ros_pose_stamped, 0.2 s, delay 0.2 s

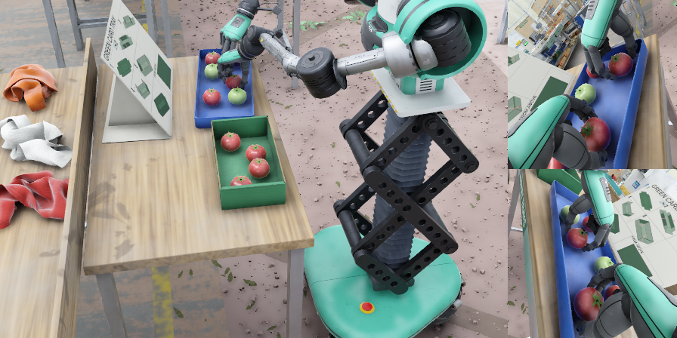R 398 -456 29, 10 -1 -100, 71 70 7, 49, tips 15 13 125, 24 78 125, 6 77 126, -10 40 65, -22 39 59. L 425 -305 28, 9 1 -100, -63 77 -5, 47, tips 15 -15 124, 24 -77 125, 7 -77 125, -10 -40 66, -22 -39 59. Base. Camera 618 1382 1003, -11 -78 -61, -99 16 -2
right_pose: {position: {x: 0.3978, y: -0.4558, z: 0.0291}, orientation: {x: 0.385, y: 0.922, z: 0.017, w: 0.047}}
right_gripper: {position: 0.0489}
right_thumb: {thumb_x: 0.0152, thumb_y: 0.0133, thumb_z: 0.1246}
right_index: {index_x: 0.0235, index_y: 0.0776, index_z: 0.1254}
right_middle: {middle_x: 0.0061, middle_y: 0.0767, middle_z: 0.1256}
right_ring: {ring_x: -0.0096, ring_y: 0.0402, ring_z: 0.0654}
right_little: {little_x: -0.0216, little_y: 0.0390, little_z: 0.0592}
left_pose: {position: {x: 0.4246, y: -0.3055, z: 0.0282}, orientation: {x: -0.336, y: 0.941, z: -0.012, w: 0.043}}
left_gripper: {position: 0.0474}
left_thumb: {thumb_x: 0.0149, thumb_y: -0.0146, thumb_z: 0.1241}
left_index: {index_x: 0.0240, index_y: -0.0769, index_z: 0.1254}
left_middle: {middle_x: 0.0067, middle_y: -0.0771, middle_z: 0.1251}
left_ring: {ring_x: -0.0100, ring_y: -0.0403, ring_z: 0.0659}
left_little: {little_x: -0.0216, little_y: -0.0393, little_z: 0.0593}
base: {forward: 0.0000, left: 0.0000, turn_left: 0.000}

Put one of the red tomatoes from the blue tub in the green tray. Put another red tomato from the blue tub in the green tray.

right_pose: {position: {x: 0.3975, y: -0.4549, z: 0.0464}, orientation: {x: 0.385, y: 0.922, z: 0.017, w: 0.047}}
right_gripper: {position: 0.0306}
right_thumb: {thumb_x: 0.0157, thumb_y: 0.0271, thumb_z: 0.1224}
right_index: {index_x: 0.0235, index_y: 0.0697, index_z: 0.1244}
right_middle: {middle_x: 0.0061, middle_y: 0.0680, middle_z: 0.1235}
right_ring: {ring_x: -0.0095, ring_y: 0.0401, ring_z: 0.0601}
right_little: {little_x: -0.0200, little_y: 0.0401, little_z: 0.0549}
left_pose: {position: {x: 0.4249, y: -0.3058, z: 0.0445}, orientation: {x: -0.336, y: 0.941, z: -0.012, w: 0.043}}
left_gripper: {position: 0.0292}
left_thumb: {thumb_x: 0.0160, thumb_y: -0.0267, thumb_z: 0.1231}
left_index: {index_x: 0.0236, index_y: -0.0700, index_z: 0.1251}
left_middle: {middle_x: 0.0060, middle_y: -0.0700, middle_z: 0.1242}
left_ring: {ring_x: -0.0099, ring_y: -0.0402, ring_z: 0.0606}
left_little: {little_x: -0.0205, little_y: -0.0403, little_z: 0.0552}
